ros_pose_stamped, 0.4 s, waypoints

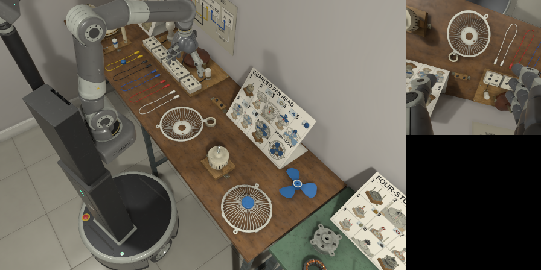R 496 -84 359, 0 0 -100, 0 100 0, 142, tips 0 -84 176, 30 81 179, 0 81 179, -30 81 179. Base. Camera -333 -897 1388, 45 39 -80, 65 -76 0
pose: {position: {x: 0.4958, y: -0.0838, z: 0.3594}, orientation: {x: -0.001, y: 1.000, z: 0.001, w: 0.001}}
gripper: {position: 0.1416}
thumb: {thumb_x: 0.0000, thumb_y: -0.0841, thumb_z: 0.1764}
index: {index_x: 0.0303, index_y: 0.0808, index_z: 0.1786}
middle: {middle_x: 0.0000, middle_y: 0.0808, middle_z: 0.1786}
ring: {ring_x: -0.0303, ring_y: 0.0808, ring_z: 0.1786}
base: {forward: 0.0000, left: 0.0000, turn_left: 0.000}

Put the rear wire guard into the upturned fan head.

pose: {position: {x: 0.4444, y: -0.1633, z: 0.3188}, orientation: {x: 0.000, y: 1.000, z: 0.000, w: 0.000}}
gripper: {position: 0.1294}
thumb: {thumb_x: 0.0000, thumb_y: -0.0735, thumb_z: 0.1789}
index: {index_x: 0.0303, index_y: 0.0757, index_z: 0.1797}
middle: {middle_x: 0.0000, middle_y: 0.0757, middle_z: 0.1797}
ring: {ring_x: -0.0303, ring_y: 0.0757, ring_z: 0.1797}
